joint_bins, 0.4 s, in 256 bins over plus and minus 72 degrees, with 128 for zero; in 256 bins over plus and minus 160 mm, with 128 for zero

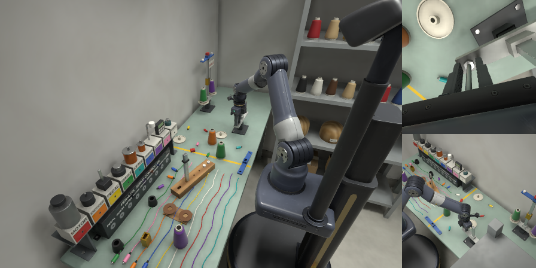R joints 48 44 78 0 58 145, 393 -372 106, 0 1 -100, -24 -97 -1, 26. Torso joints 437. Base. Camera 125 785 830, 34 -75 -57, -92 -40 -2

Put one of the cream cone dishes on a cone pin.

128 122 125 128 137 128 60 128 128 128 128
